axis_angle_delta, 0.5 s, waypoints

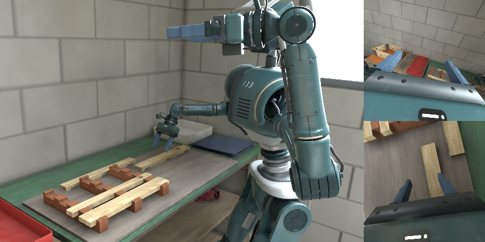R 392 -406 97, 36 42 -83, 76 -65 0, 66. L 372 440 637, 90 -43 -12, -44 -90 -5, 110. Base. Camera 434 1098 637, -9 -96 -26, -100 8 4

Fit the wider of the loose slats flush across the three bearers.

right position: -5.0 -10.5 -1.7; rotation: 0.82 -0.57 0.01 1.3
left position: 0.0 0.0 0.0
base: 0.0 0.0 0.0
